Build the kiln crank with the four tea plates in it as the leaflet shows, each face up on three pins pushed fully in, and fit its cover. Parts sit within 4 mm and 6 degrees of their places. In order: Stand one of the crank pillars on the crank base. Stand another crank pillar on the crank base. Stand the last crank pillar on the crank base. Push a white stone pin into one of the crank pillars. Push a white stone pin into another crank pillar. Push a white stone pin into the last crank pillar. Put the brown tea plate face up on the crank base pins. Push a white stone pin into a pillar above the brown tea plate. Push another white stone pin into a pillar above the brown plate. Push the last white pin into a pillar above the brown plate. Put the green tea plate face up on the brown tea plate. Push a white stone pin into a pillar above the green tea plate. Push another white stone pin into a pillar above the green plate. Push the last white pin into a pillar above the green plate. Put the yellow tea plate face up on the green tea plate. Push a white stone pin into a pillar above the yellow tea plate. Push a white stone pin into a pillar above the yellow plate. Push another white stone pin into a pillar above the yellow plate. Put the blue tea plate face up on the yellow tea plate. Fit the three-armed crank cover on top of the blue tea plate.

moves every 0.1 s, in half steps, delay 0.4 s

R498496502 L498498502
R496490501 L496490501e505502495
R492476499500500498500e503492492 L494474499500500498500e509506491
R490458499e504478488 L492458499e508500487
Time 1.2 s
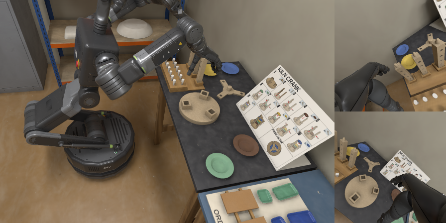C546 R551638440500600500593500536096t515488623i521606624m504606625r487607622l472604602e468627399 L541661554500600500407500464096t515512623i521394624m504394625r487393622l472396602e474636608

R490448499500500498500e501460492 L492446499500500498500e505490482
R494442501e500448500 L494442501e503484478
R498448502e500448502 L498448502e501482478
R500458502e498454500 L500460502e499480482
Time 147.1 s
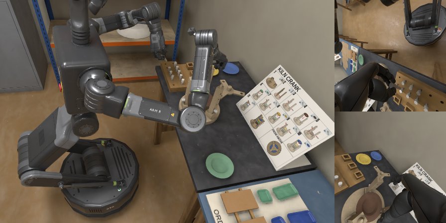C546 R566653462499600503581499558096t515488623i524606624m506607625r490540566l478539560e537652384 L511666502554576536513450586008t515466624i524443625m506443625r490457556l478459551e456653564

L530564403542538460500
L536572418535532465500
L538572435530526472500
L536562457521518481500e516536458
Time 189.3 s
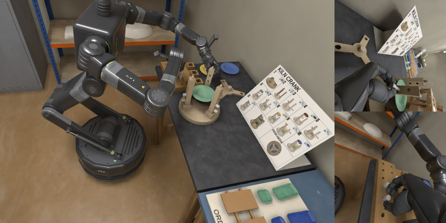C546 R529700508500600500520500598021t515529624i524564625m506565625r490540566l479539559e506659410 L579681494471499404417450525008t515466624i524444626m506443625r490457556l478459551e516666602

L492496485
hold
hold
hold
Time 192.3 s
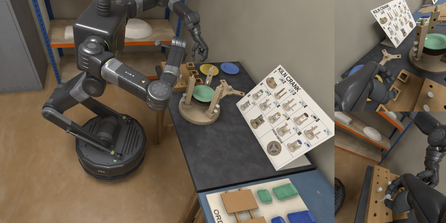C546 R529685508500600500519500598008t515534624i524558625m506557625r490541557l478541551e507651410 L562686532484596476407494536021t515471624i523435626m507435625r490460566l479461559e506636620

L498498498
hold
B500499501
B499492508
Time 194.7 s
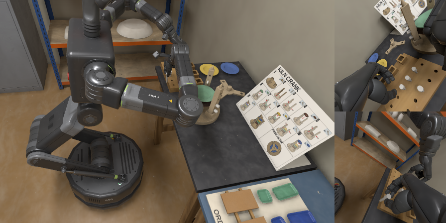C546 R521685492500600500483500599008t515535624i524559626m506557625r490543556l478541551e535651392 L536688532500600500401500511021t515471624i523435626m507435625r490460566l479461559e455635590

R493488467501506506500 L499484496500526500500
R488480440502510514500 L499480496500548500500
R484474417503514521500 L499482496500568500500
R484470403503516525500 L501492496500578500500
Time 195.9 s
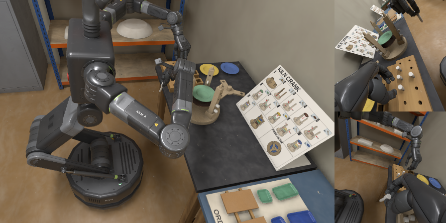C546 R515675456469595507508495600008t515535624i524559626m506557625r490543556l478541551e518651354 L537689531500600500448500585021t515471624i523435626m507435625r490460566l479461559e459641589

R599496417507544564500 L500514502
R612504437505542561500 L500506500
R621512459506540559500 L498502500
R624518481504538555500e558522545
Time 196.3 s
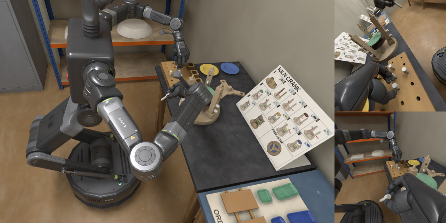C546 R523669431439576524537500593008t515535624i524559626m506557625r490543556l478541551e499648336 L537697530500600500460500592021t515471624i523435626m507435625r490460566l479461559e461645587

R625522500503534549500
R623522516504532543500
R619526529503528539500 L498498502
R611528540501524533500e572534601
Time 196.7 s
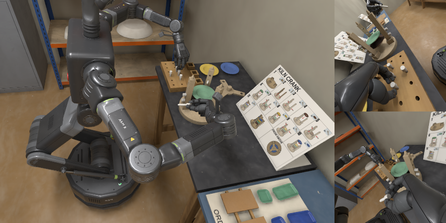C546 R546668417424541550560518578008t515535624i524559626m506557625r490543556l478541551e500651337 L537700530500600500460500592021t515471624i523435626m507435625r490460566l479461559e461646587

R600530547502520527500e569530613
R577532543503516523500
R545526537500512516500
R520520527499508508500
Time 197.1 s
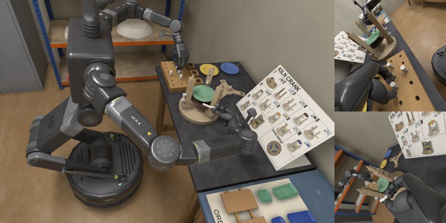C546 R573672420428514568568538563008t515535624i524559626m506557625r490543556l478541551e515657352 L537700530500600500460500592021t515471624i523435626m507435625r490460566l479461559e461646587

R504514517
R497508508
R495502503500500500500
hold
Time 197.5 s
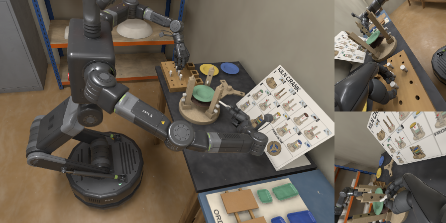C546 R591678428436501577567549556008t515535624i524559626m506557625r490543556l478541551e527661372 L537700531500600500460500592021t515471624i523435626m507435625r490460566l479461559e461646587

hold
hold
hold
R498496502t500508498i499494498
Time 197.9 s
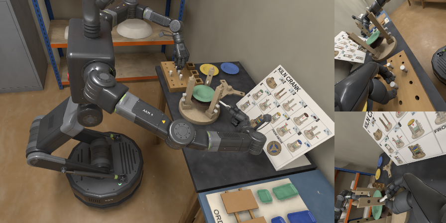C546 R591681431437500578567550555008t515535624i524559626m506557625r490543556l478541551e527662374 L537700530500600500460500592021t515471624i523435626m507435625r490460566l479461559e461646588

hold
hold
R496498501
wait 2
R496496499500502500500
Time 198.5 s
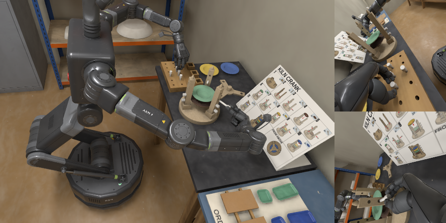C546 R592681431437500578567550555008t515535624i524558625m506557625r490543556l478541551e527662374 L537700530500600500460500592021t515471624i523435626m507435625r490460566l479461559e461646587

R492498501502504502500
R489498505502504502500
R487498508502504502500
R486496512502504500500
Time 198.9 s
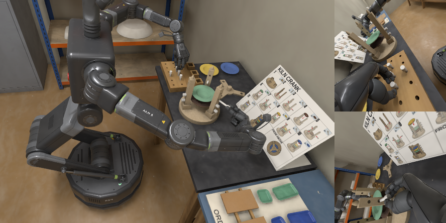C546 R591681431437500578568550554008t515535624i524558625m506557625r490543556l478541551e527662374 L537700530500600500460500592021t515471624i523435626m507435625r490460566l479461559e461646587

R483498518e486518486
R479498521e488518488
R476498525
R478496525
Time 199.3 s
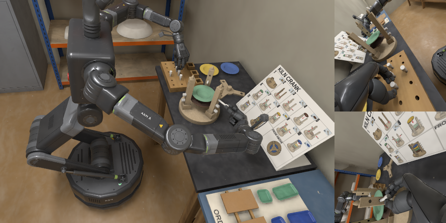C546 R589681432440498580568550553008t515535624i524558625m506557625r490543556l478541551e525664369 L537700530500600500460500592021t515471624i523435626m507435625r490460566l479461559e461646587

R478498523
R484498516
R488498510
hold
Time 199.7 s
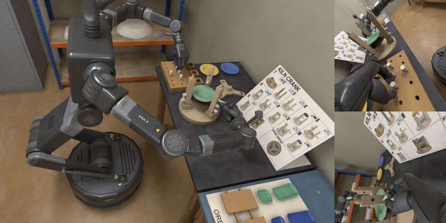C546 R585681438440498580569550553008t515535624i524558625m506557625r490543556l478541551e521667366 L537700530500600500460500592021t515471624i523435626m507435625r490460566l479461559e461646587

hold
hold
R498498502t500504499i500498500m500498500 L496500497t500495500i500507499m500505500
Rt499500500i500499500m500499500 L494500497
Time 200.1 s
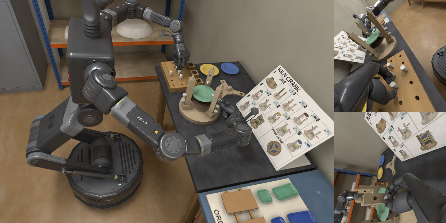C546 R583681441440498580569550553008t515535624i524558625m506557625r490543556l478541551e520668364 L537700530500600500460500592021t515471624i523435626m507435625r490460566l479461559e461646587

Rt500499500i500501500m500501500 Li500506500m500505500
Rt500498500i500502500m500502500 Lt500496500i500504500m500505500
Rt500498500i500503500m500503500 Lt500501500i500499500m500505500
Rt500497500i500503500m500503500 Lt500499500i500501500m500501500
Rt500497500i500504500m500505500r500499502l500499501 Lt501494498i500503499m499501499r500500499l500500499
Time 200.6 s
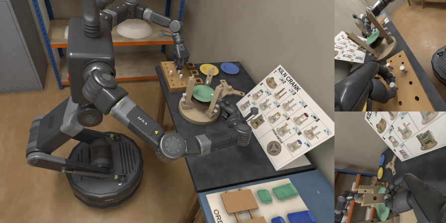C546 R583681441440498580569550553009t515534624i524559626m506558626r490543556l478541551e520668364 L536700530500600500460500592013t515467624i524440625m507439625r490460566l479461559e461646588

Rr500498506l501498505 L498498500t501491498i499504499r500500497l500500497
R501496496 L498492500t500494498
R505496491l500499503 L496480497500502498500t500494498m500502499r500500497l501500497
R513494480r500500502l500500502 L493462495503502496500r500500497
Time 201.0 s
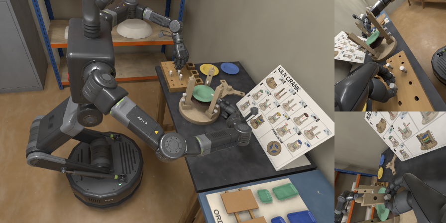C546 R583681441440498580569550553015t515531624i524561626m506560626r490543556l478541551e520668364 L536700530500600500460500592011t515468625i524441626m507442626r490460566l479461559e460646588

R518490470497500495500r500500502 L488448486507506495500i500503499m500503499l500499498
R516476458488496486500r500500502l501500502 L472434468518516488500t500495499r500499498l500499498
R510460447477494475500r500500502 L455426445529524480500m500503498r500499498e504452499
R495446439462490458500r500500502l500500502 L443426421541536469500i499503499m500504498l500499498
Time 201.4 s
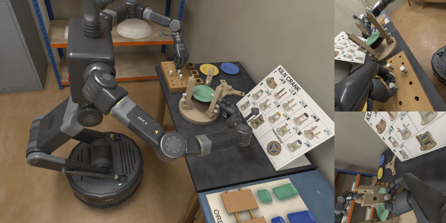C546 R583681440440498580569550553020t515529624i524564626m506564626r490541562l479539556e520668364 L536698530500600500460500592009t515465624i523442625m506441625r490460563l479461556e460646588

R479440434448484442500 L435434402552546463500t500493498i499504499r500499498
R469442431441482433500l500500501e471426437 L437446388559552458500t501492498r500499498l500499498
R465454434438482428500e457434433 L446458381563554454500r500499498
R463466436436482428500 L459474377565556455500
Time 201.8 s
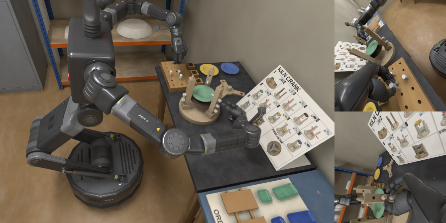C546 R587677431439512578573547550020t515529624i524564626m506564626r490541564l479539558e522662364 L531685524510599512470491595009t515465624i524443625m506441625r490460560l479460554e460639588

R460478440437482430500 L471486377563556454500r500499498
R463490446444484437500 L485502379563556454500e604428311
R466498455449486444500 L495516380563556454500e582444298
R474502468463490460500 L510530390557552458500e561492315
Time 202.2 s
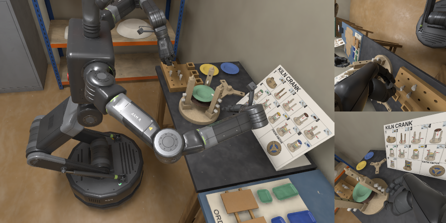C546 R582667416450569553586529543020t515529624i524564626m506564626r490541566l478539559e515647350 L520672501550577540497455589008t515465624i524443625m506441625r490459558l478459552e476623577

R482502481475492474500 L522540402552548461500e552552350
R491502495488496488500e487496492 L531542428538536471500e540582407
R496500501e493502495 L531540454525524483500e527580455
R497498504500500500500 L523528481513514492500e514558486
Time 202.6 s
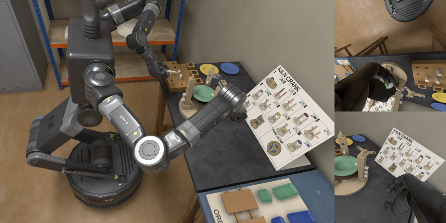C546 R576667401488599512589505546020t515529624i524564626m506564626r490541566l478539559e502642338 L518671474587532538506417556008t515465624i524443625m506441625r490458556l478458551e498608537

L513516496e508540501
L504506501t499493498r499499500l500500499e503520505
hold
hold
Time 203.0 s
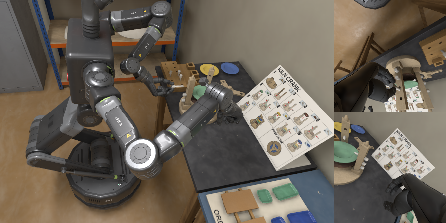C546 R574667398500600500588500548020t515529624i524564626m506564626r490541566l478539559e498641335 L525678456598502518497404528008t515465624i524443625m506441625r490458556l478458551e507621515

L498500502500500500500
hold
hold
L497498504
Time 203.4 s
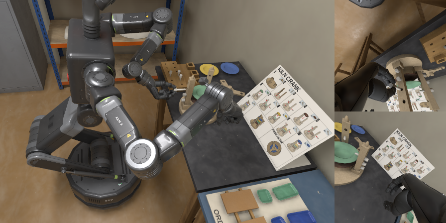C546 R574667398500600500588500548020t515529624i524564626m506564626r490541566l478539559e498642335 L527680455599500515496403526008t515465624i524443625m506441625r490457556l478458551e508626515

R499496504
L497498504
R498498502
hold
hold
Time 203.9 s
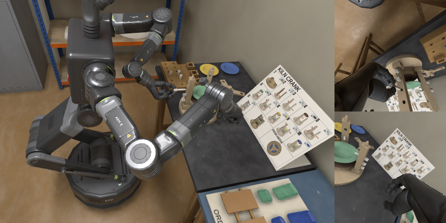C546 R574667398500600500588500548020t515529624i524564626m506564626r490541566l478539559e498642335 L527681456599500515496403526008t515465624i524443625m506441625r490457556l478458551e508626515

Le502508502
L502496502e503516508
L507496505500502500500e502518514
L511496506e502518516
L515496506e501518518
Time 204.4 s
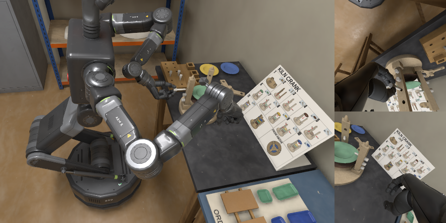C546 R574668398500600500588500548020t515529624i524564626m506564626r490541566l478539559e499642336 L527681456599500515496403526008t515465624i524443625m506441625r490457556l478458551e508626516

L521496505e501518520
L525498506500500500500e501526522
L529498506e501534524
L529498506e500534526
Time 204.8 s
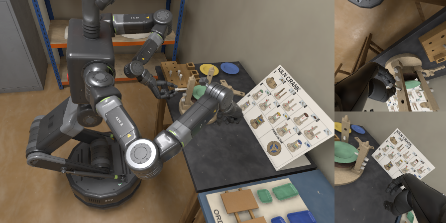C546 R574668398500600500588500548020t515529624i524564626m506564626r490541566l478539559e499642336 L529680456599501514497403526008t515465624i524443625m506441625r490457556l478458551e508630519

L527498506e499520520
L521498505
L512498504
L504498503
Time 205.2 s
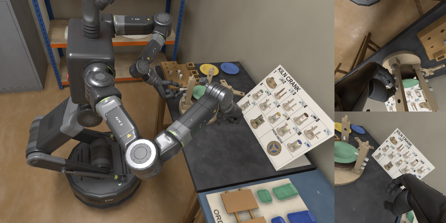C546 R574668398500600500588500548020t515529624i524564626m506564626r490541566l478539559e499642336 L535680457599501515497403526008t515465624i524443625m506441625r490457556l478458551e508636524

hold
hold
hold
Lt499497499i500502499m500503499
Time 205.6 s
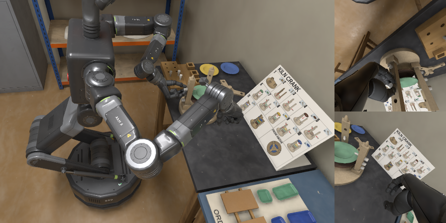C546 R574668398500600500588500548020t515529624i524564626m506564626r490541566l478539559e499642336 L539680458599501514497403526008t515465624i524443625m506441625r490457556l478458551e508638527

L500498502t500501500i500501500m500501500
Li500499500m500499500
Lt500501500i500498500m500498500
Lt500502500i500497500m500497500
Lt500503500i500496500m500497500
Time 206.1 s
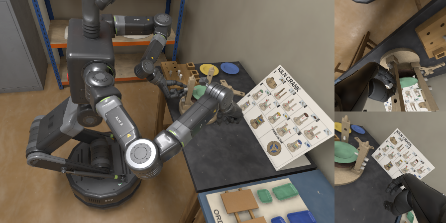C546 R574668398500600500588500548020t515529624i524564626m506564626r490541566l478539559e499642336 L540680458599501514497403526008t515466624i524444625m506441625r490457556l478458551e508638527

Lt500504500i500494500m500496500r500502503l500501503
Lr500503504
L492498501m500499500r500502507l501502506
L486496500l501501503
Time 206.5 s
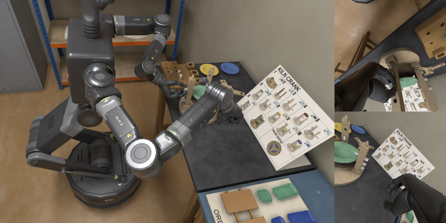C546 R574668398500600500588500548020t515529624i524564626m506564626r490541566l478539559e499642336 L540680458599501514497403525013t515468624i524441625m506438625r490457556l478458551e508638527

L472496498r500500504
L462494501498498502500l500500502e501518490
L455492516492492503500r500500502e500524502
L456490538485486504500e497520522
